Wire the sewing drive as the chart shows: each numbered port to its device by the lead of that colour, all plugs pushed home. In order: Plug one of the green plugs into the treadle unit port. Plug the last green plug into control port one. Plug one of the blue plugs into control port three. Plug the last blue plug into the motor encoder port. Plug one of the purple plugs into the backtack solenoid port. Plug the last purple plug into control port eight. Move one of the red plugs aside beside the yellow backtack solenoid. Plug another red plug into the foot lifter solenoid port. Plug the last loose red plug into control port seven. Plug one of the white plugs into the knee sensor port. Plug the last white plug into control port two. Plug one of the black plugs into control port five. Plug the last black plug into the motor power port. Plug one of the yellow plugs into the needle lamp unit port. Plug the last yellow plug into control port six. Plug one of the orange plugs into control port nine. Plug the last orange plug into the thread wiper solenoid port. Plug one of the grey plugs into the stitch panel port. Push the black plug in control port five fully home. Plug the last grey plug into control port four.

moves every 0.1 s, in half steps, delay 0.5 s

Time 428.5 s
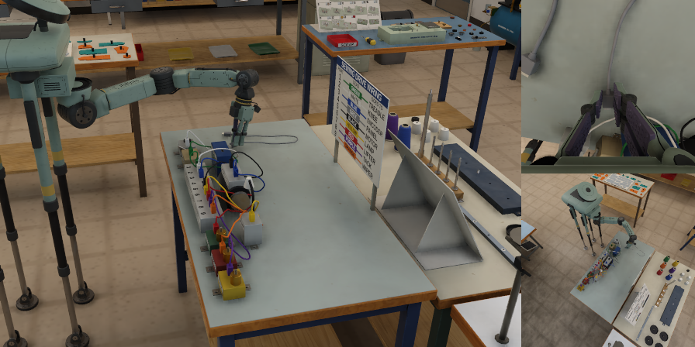C529 R480751775483598487560500420018e408707815

hold
hold
R503482499502504485500
R503464499506506471500
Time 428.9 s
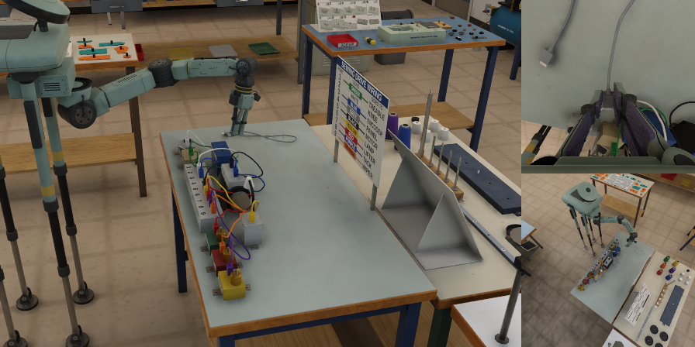C529 R480739775483598487560500420018e407698813

R499456494509506466500
R496462483509508466500e457470535
R493472474509508466500e459472531
R490478468509508466500e464478527
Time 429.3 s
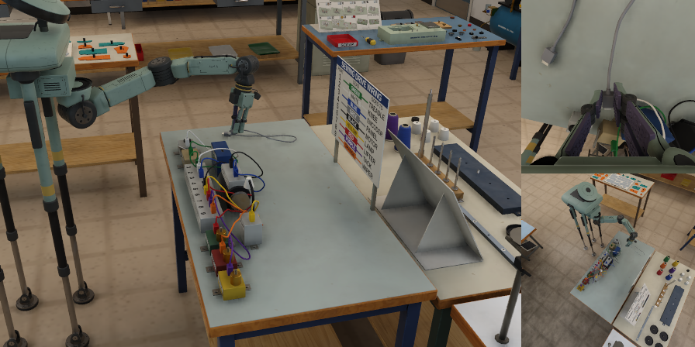C529 R481739775484598487560500420018e407696812

R488482462509508466500e467478522
R489488460510508469500e473484516
R488490459513506468500e484498514
R488492459513506468500e493510512
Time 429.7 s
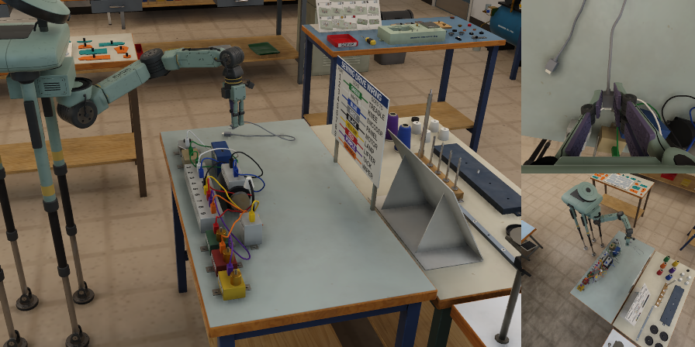C529 R480730773509599494554491416018e400691820

R488492459513506468500e493502507
R488492459513508468500e493494503
R488492459515506469500e503502499
R486494458516506467500e511508493
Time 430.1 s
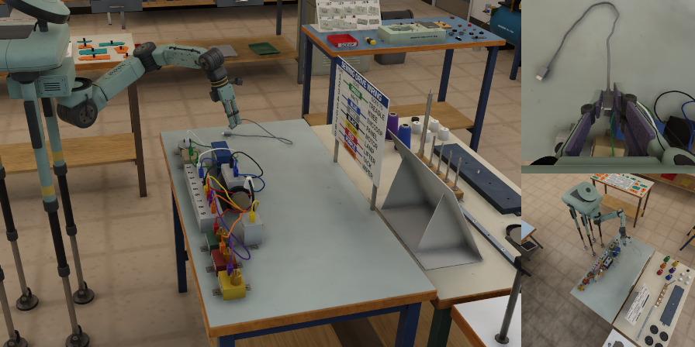C529 R478727765533594501546485412018e393686825

R487494457516506467500e515504488
R486492458515504469500e519504484
R486492458517504468500e528510477
R488494459517504468500e529500469
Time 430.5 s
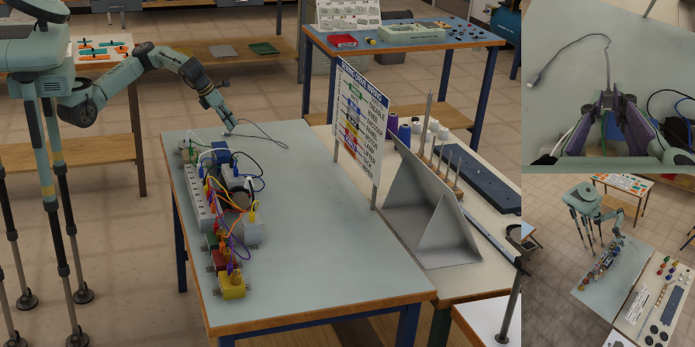C529 R475725756556583508537483409018e391686826

R486494458516504470500
R486494458518502471500
R486494458519502469500
R486496458519500469500
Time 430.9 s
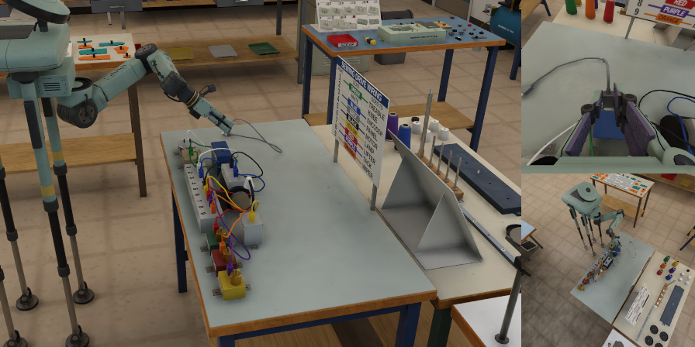C529 R471723747574565514530486406018e394687824

R487510461518500471500
R489524465516500475500
R491530476511500483500
R496526491504500493500
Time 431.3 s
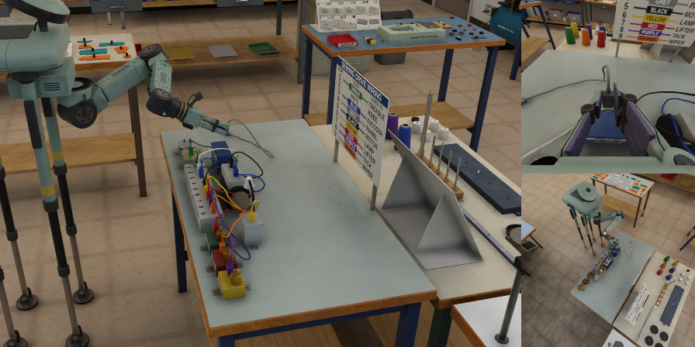C529 R468722738588544519525492404018e400685816

R498516499
hold
hold
hold
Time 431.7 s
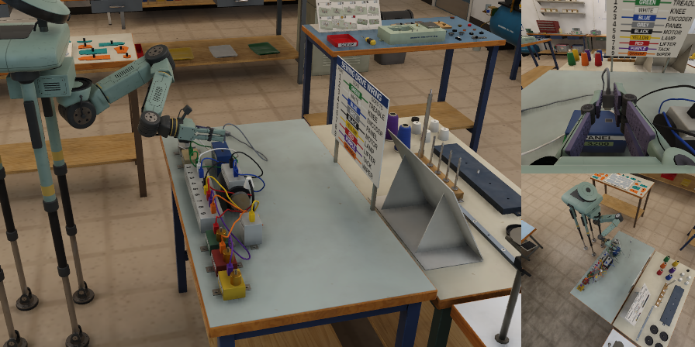C529 R466725730595522523524499403018e408682803

hold
hold
hold
hold
R499510502
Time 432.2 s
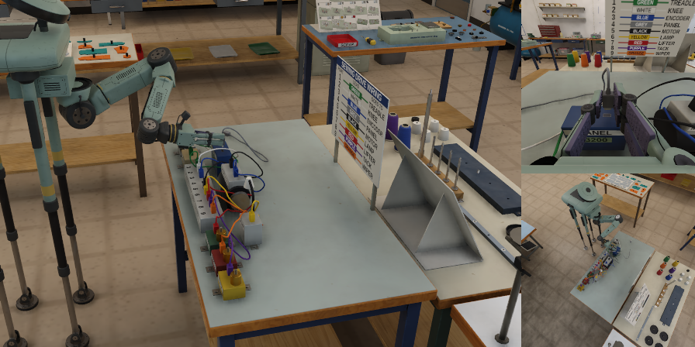C529 R465728729595521523524499403018e410684800

R501518503498500499500
R501518503
R499514502
R498510499
R500508500
R502512501
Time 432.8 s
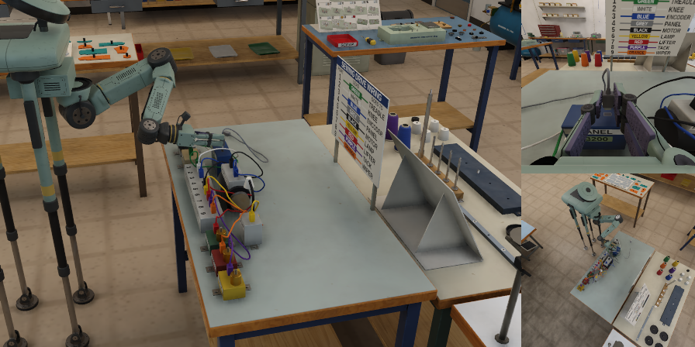C529 R465729729595521523524499403018e410684800

R500516500
R502518501
R502522501500500504500
R502526501499500509500
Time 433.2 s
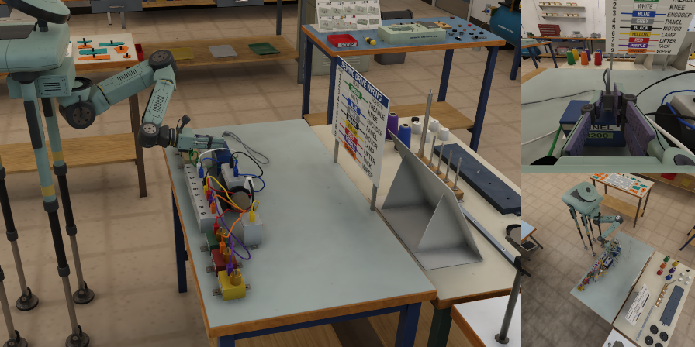C529 R465732729595521523524498403018e411686800

R502530501
hold
R502524501499500509500
hold
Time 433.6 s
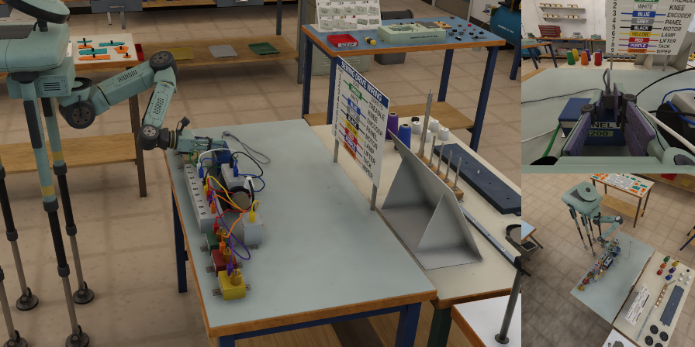C529 R465733730595519523524498403018e412687799

hold
R502512501500500504500
R502502501502500501500
R502498501
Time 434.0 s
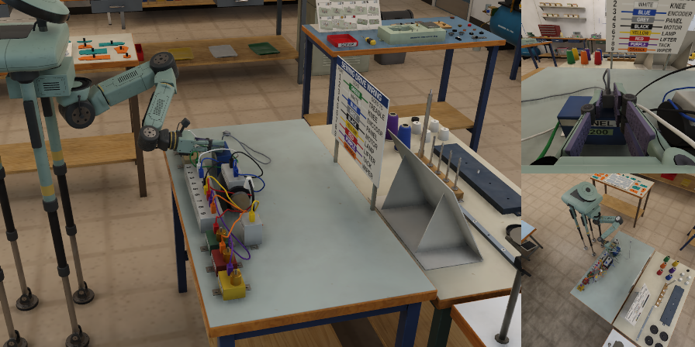C529 R465735730595520523524498403018e412688799

hold
hold
R500500500501500498510
R500500500501500498508
R500502500
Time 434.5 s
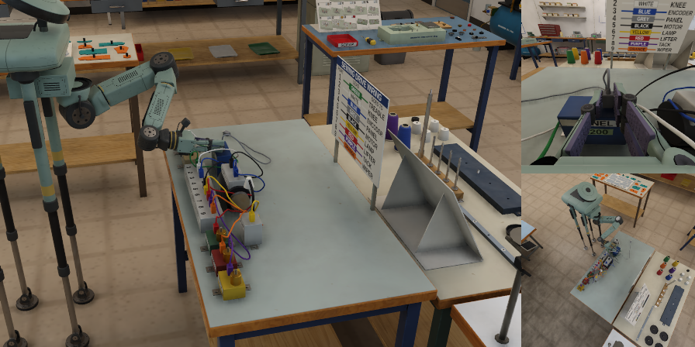C529 R465734729595520523524498403018e412688799

hold
hold
hold
hold
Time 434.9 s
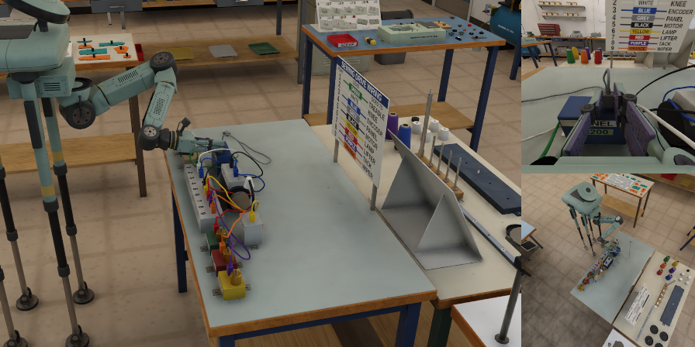C529 R465734730595521523524498403020e412688799

hold
R474476493e495480492
R452450487499500502500
R459426486498498503500
R484422495500498504500
R497446501
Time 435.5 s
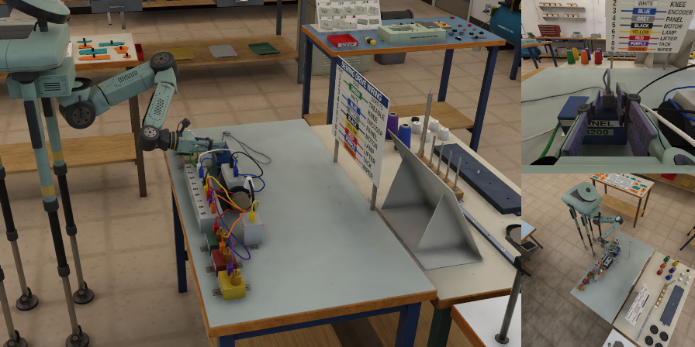C529 R465735730595520523524499403026e412688799

hold
R500498500500500500500
hold
R500500500
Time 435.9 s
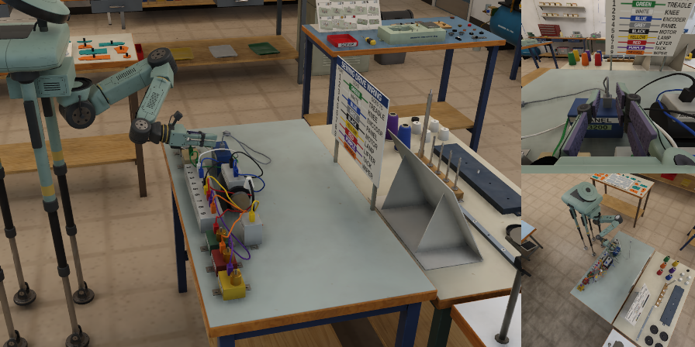C529 R458725728595521523524498403026e410683798

B499500500
B491503500
B478507500
B463512500
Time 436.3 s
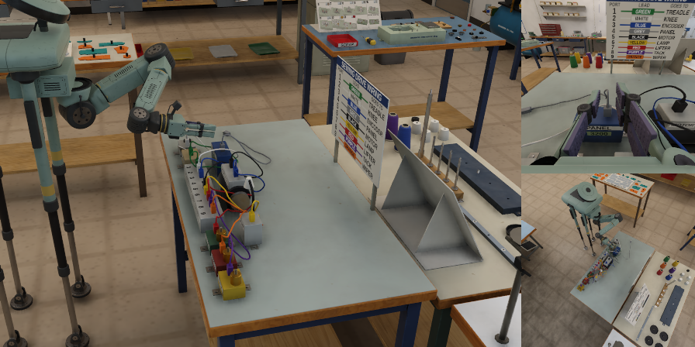C529 R458718728595523523524499403026e408680800

B453515500
B450515500
B453514500
B462512500
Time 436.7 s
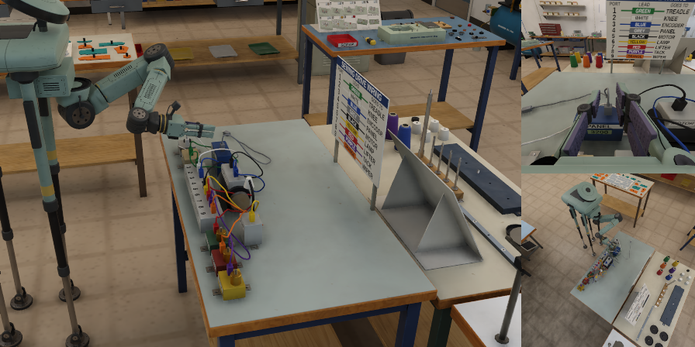C529 R456719728594523523524499403026e407680800

B477507500
hold
hold
hold
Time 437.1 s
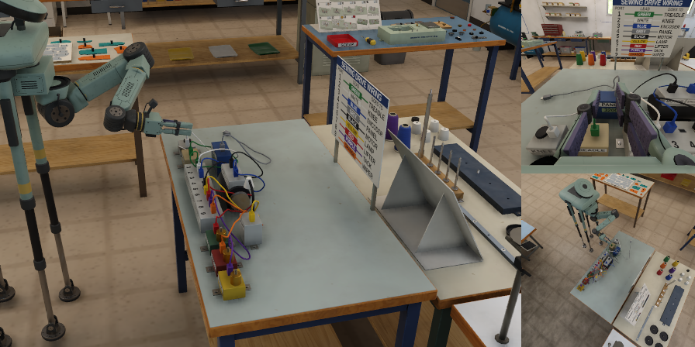C529 R435718731595523523524499403026e388680803

hold
hold
hold
R514508462
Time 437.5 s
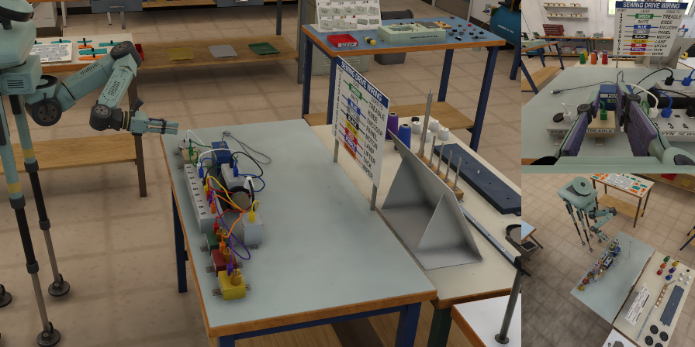C529 R426718732595523523524499403026e376680805

R529516424501500503500
R535522406
R534520408501500503500
R534518408
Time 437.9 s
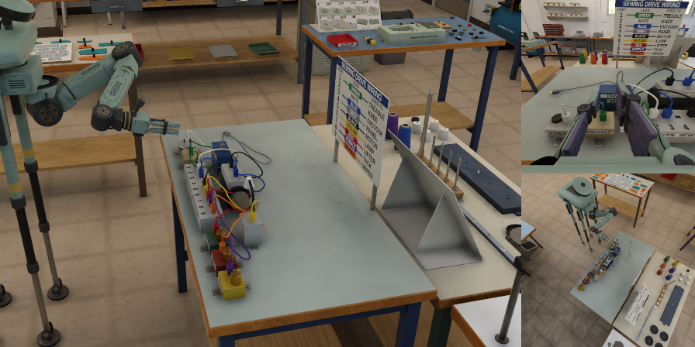C529 R427718732595523523524499403026e377680805

R534520408499502502500
R535522406498502503500e518522415
R534520408
R534518408501502503500
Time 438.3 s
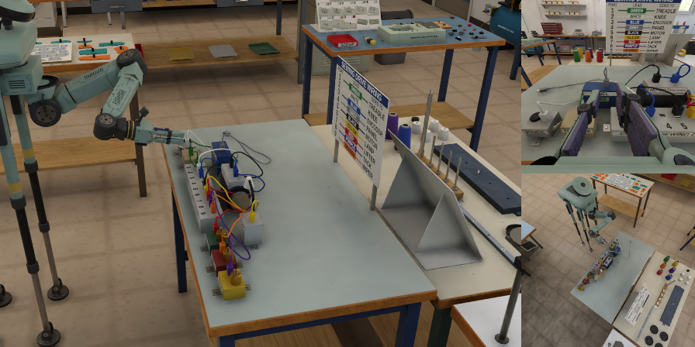C529 R432722717594524524525499403026e383683792

R534524408501502503500
R531536416
R526548431499502502500
R515544460
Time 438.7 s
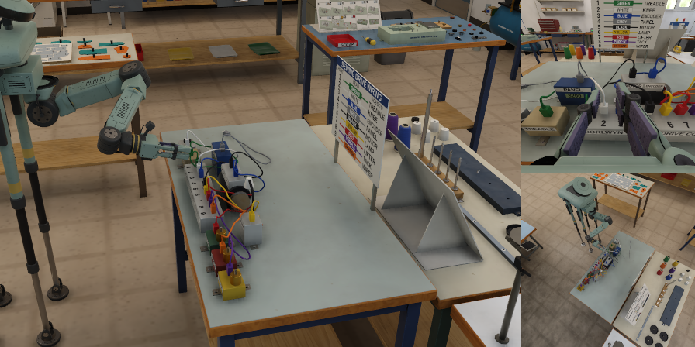C529 R439726697594526524525499403026e388688772

R505532484
R500516496e500504496
Re499496497
hold
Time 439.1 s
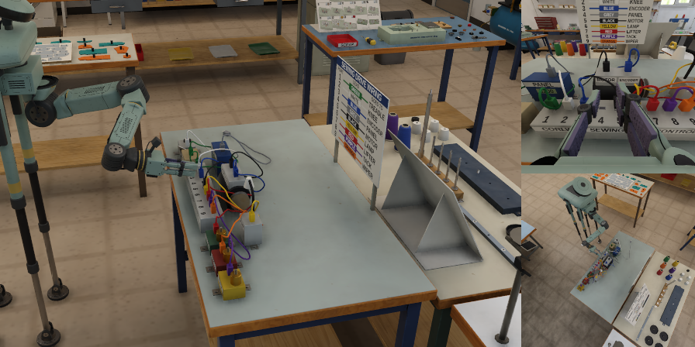C529 R446733679593527524525500403026e390695754

hold
R502500501
hold
hold
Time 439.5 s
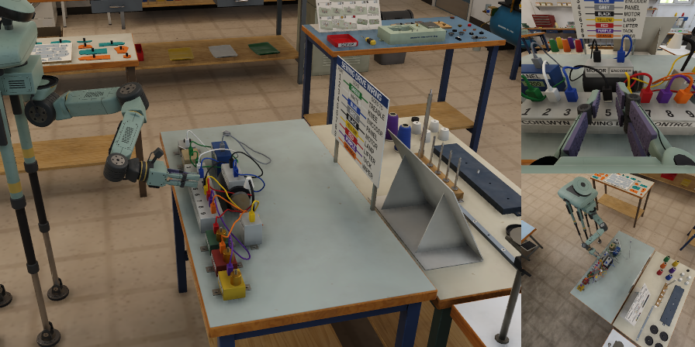C529 R447738675593528524525500403026e390699748

hold
R506502501
R514504504
R525508509
R531508510502500501500
R525508509
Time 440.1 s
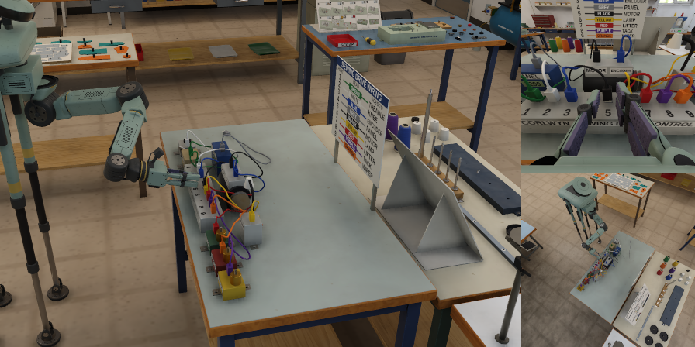C529 R447738675593528523524500403026e390699748

R517506503500500500486
hold
R503500499
hold
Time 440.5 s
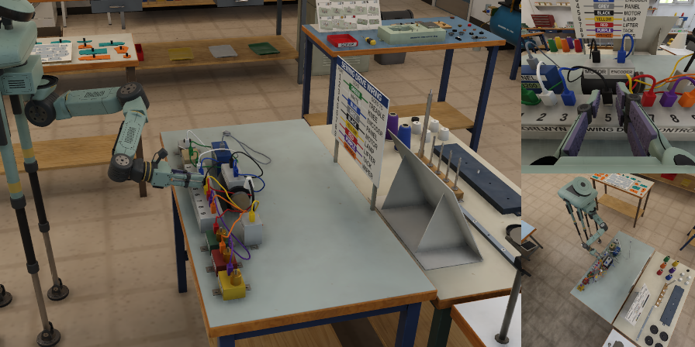C529 R451739676593528523524500403026e390700749

hold
R495500497505500489500
R492502497508500479490
R492502497508502484500
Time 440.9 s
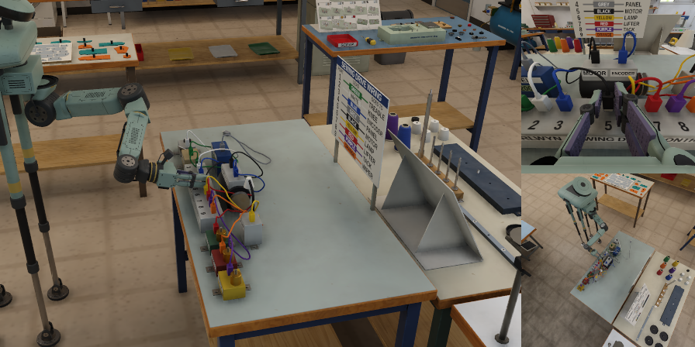C529 R454740677593528524524500403019e390701750

R498504499
R500506500
R500508500
R500514500
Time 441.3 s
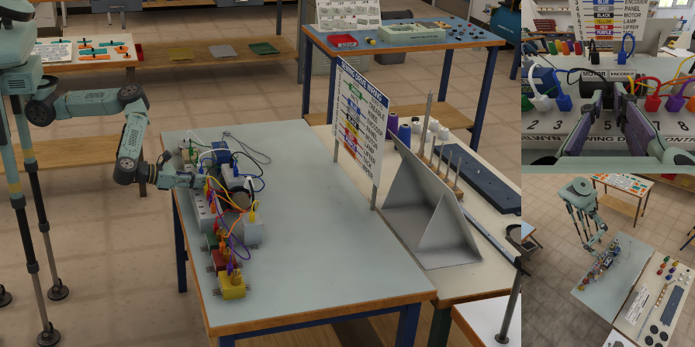C529 R454740676594522524525501403018e390701749

R500520500499498506500
R500526500
R500530500499500509500
hold
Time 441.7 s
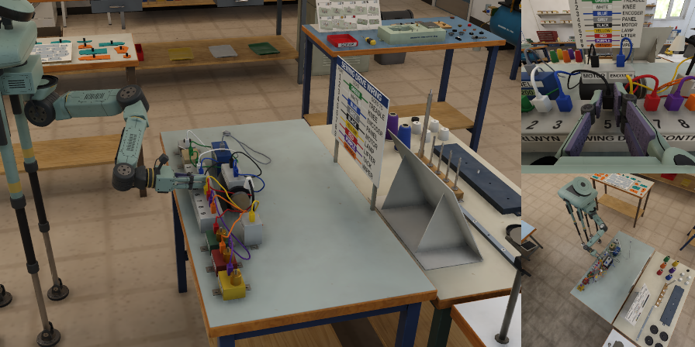C529 R453740676596517524524502403018e390702747

hold
R500510500502500504500
R500500500502500501500
R500498500
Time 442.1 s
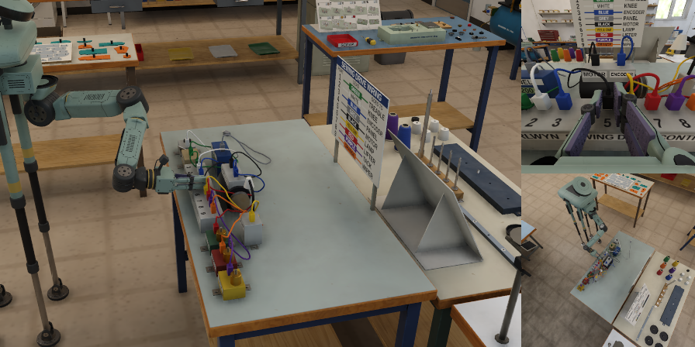C529 R453742676595517524525501403018e390703747

R500496500
hold
R500496500501500498500
hold
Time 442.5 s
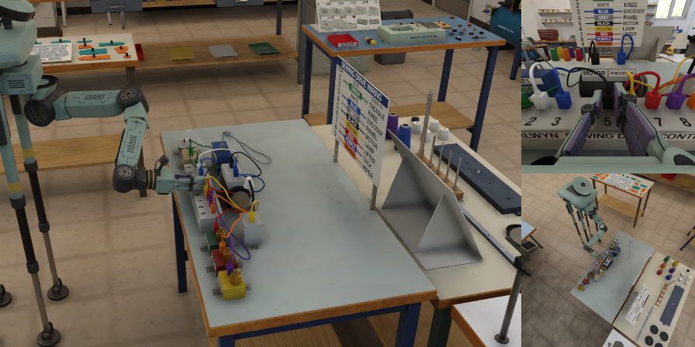C529 R453742676595517524525501403018e390703747

hold
hold
hold
R500494500
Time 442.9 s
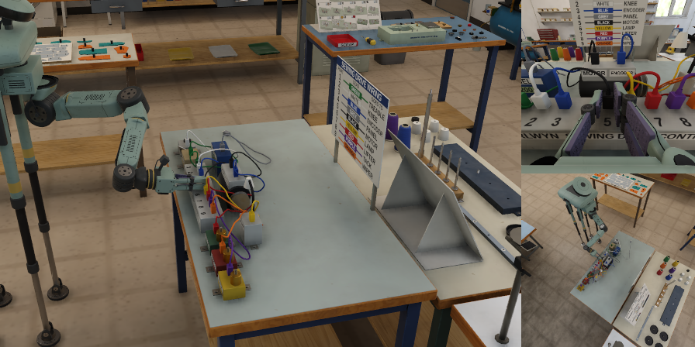C529 R453742676595518524524502403018e390703747

Re498492499
hold
hold
R500494500501500498510
R500496500501500498508
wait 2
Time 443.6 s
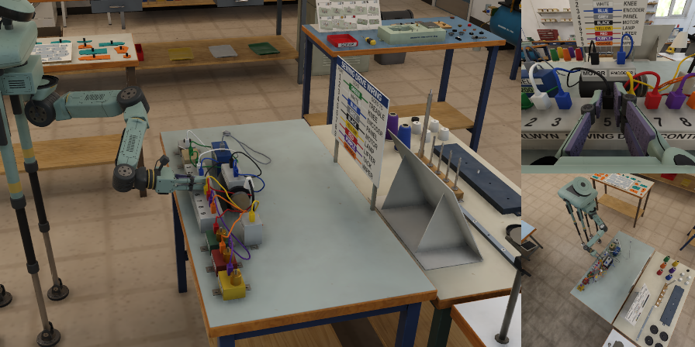C529 R453742676595518524524502403018e390702747

hold
hold
hold
hold
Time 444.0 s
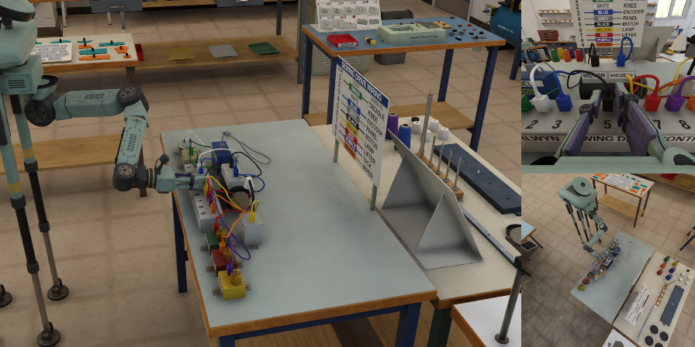C529 R454740676595517524525502403025e390702747

hold
R500502500
R500504500
R500504500
hold
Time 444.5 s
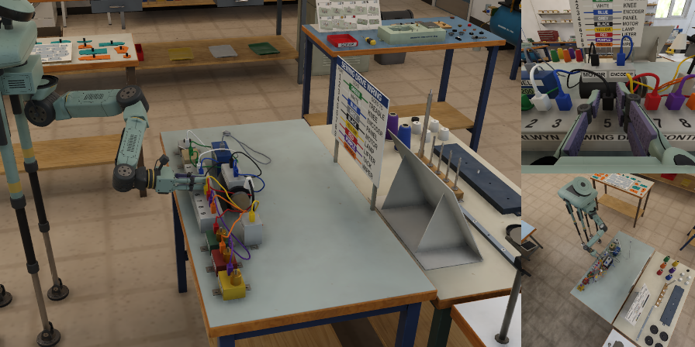C529 R453741676595517524524502403026e390702747

hold
R474474493501500503500
R451446488503500507500
R460422489505502515500
R483412497510502522500e486438510
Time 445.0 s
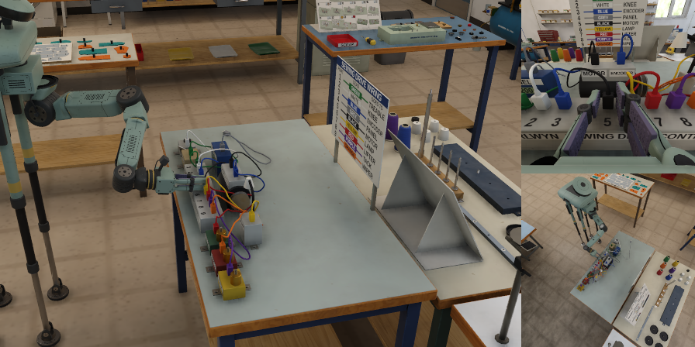C529 R453742676595517524524502403026e390702747

R497410501513502529500
R498408499514504530500
R498406499513504532500
R497414501511506528500
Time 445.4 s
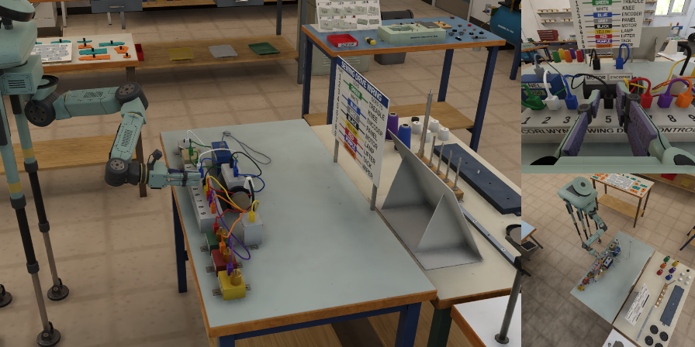C529 R447735675595520524524505403026e389699747

R498448499506504518500
R500482500
hold
hold
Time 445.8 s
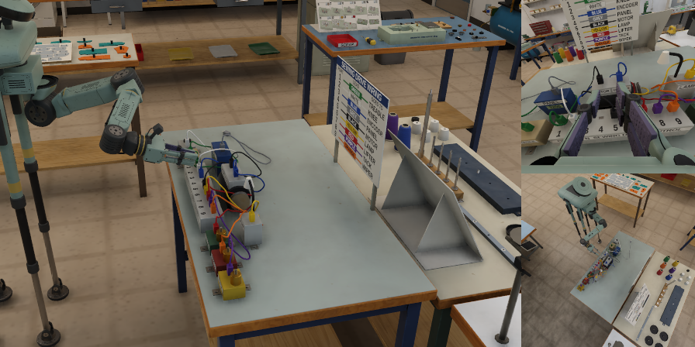C529 R446715675589537525519518404026e386687749

B501500500
R500500500 B504503500
B511509500
B518515500
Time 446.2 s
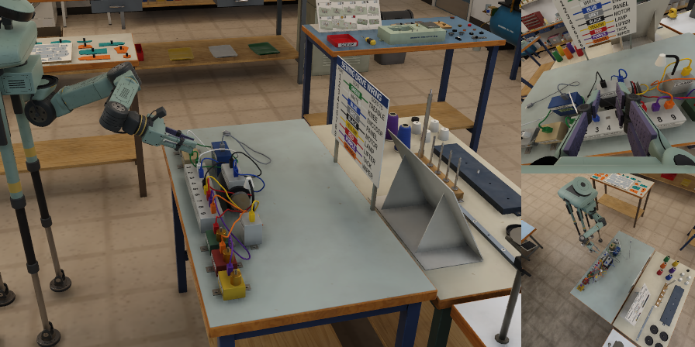C529 R446706674585546525515524404026e384681749

B526522500
B532527500
B537531500
B542536499
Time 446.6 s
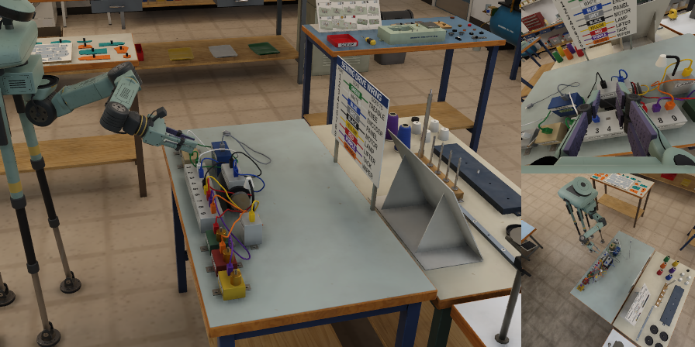C529 R447706675586546525515524404026e384681750

B545539499
B548540500
B548540500
B548541500
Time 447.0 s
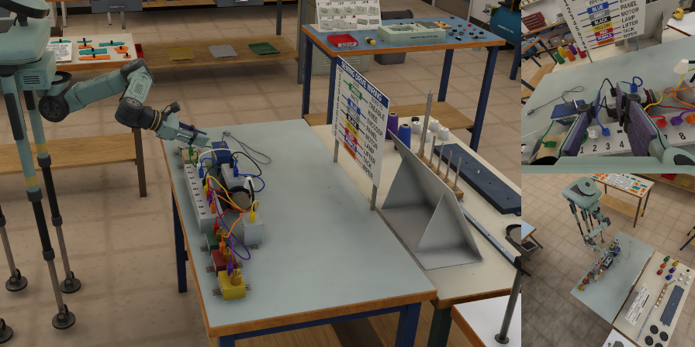C529 R457706687586546525515524404026e393681760

B546539500
B544537500
B540534499
B536531499
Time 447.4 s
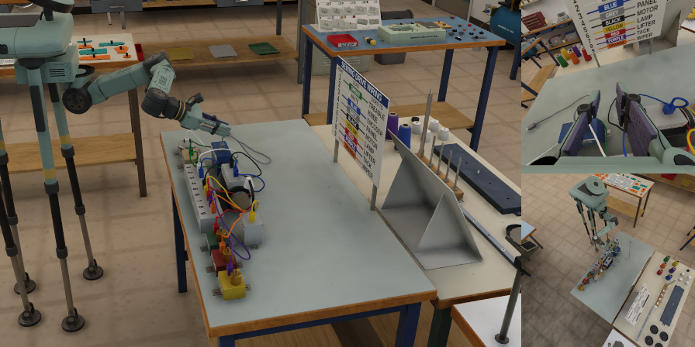C529 R474706707586546525515524404026e410681779

R500498500 B530525500
B524520500
B517514500
B509508500
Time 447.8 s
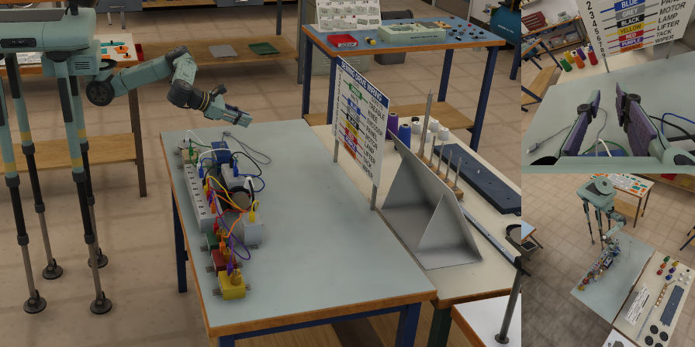C529 R491706726586546524515524404026e427681799

hold
hold
hold
hold
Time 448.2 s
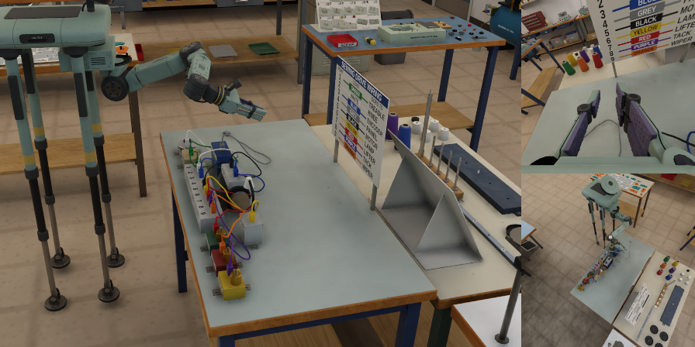C529 R502706738586546524515524404026e439681812

hold
R489512521506504513505
R480526544509508527500
R479532557510508532500
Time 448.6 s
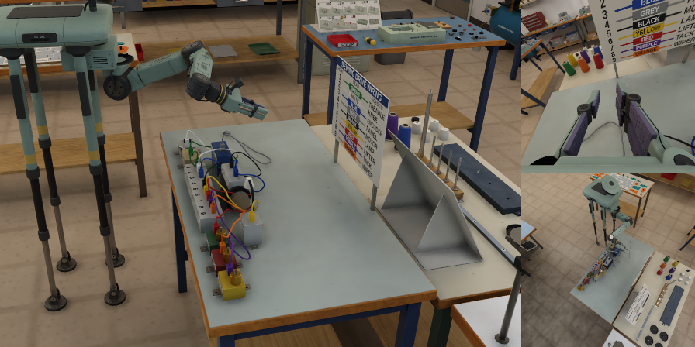C529 R503706739586546524515524404026e441681814

R477532556510508532500
R476532553510510532500
R475532555509512534500
R475532555509512534500e503506556
R475532555509512534500e500504554
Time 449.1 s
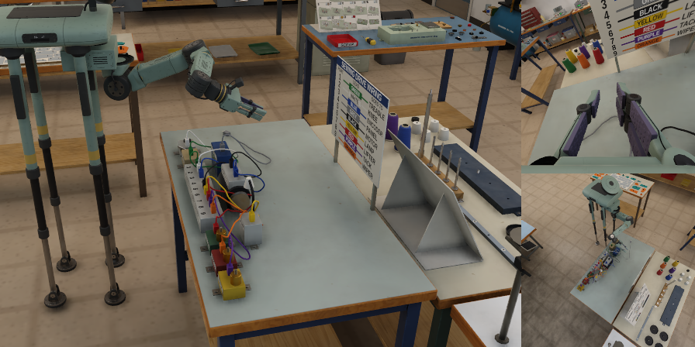C529 R501708744582552524509528405030e442681819

R476530553508514533500
R476530553506514532500
R476530553506514532500
R475532555506516532500
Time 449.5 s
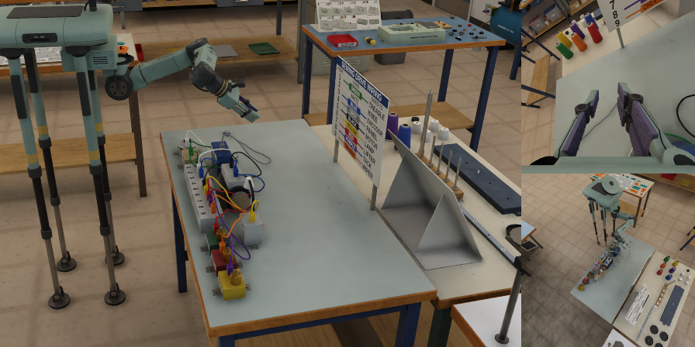C529 R496715756569568522494536407031e444683831

R475532555503516533500
R476530553502516532500e490508555
R477530552502516532500e482492552
R476528553502518532500e486504550
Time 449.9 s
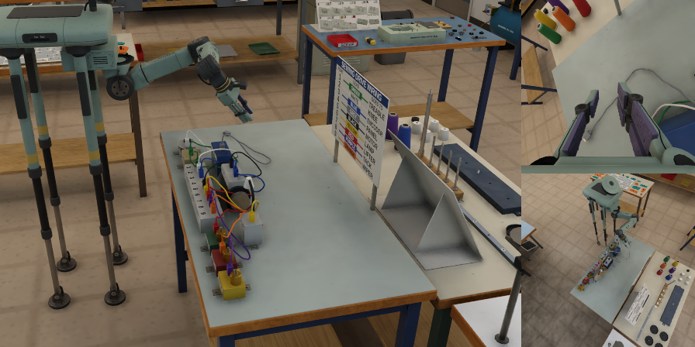C529 R490721767554582520476538411031e444685843

R476528553500518531500e487516551
R476530553498518529500e481504549
R475530552496518528500e480504547
R475528552496518528500
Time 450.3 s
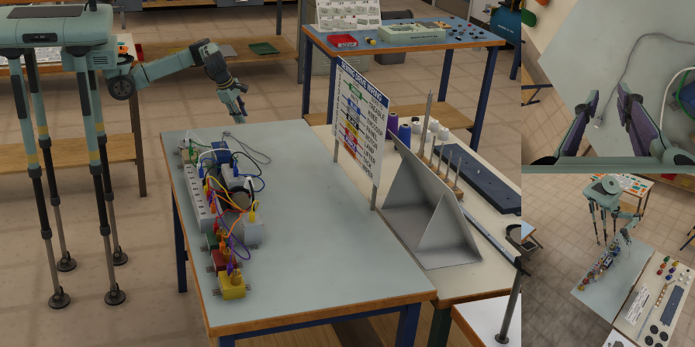C529 R485728779536592517456533416031e443689855

R476534553495518530500
R479540548494516529500
R485536535496512521500e490522527
R491528518498508511500e491500515
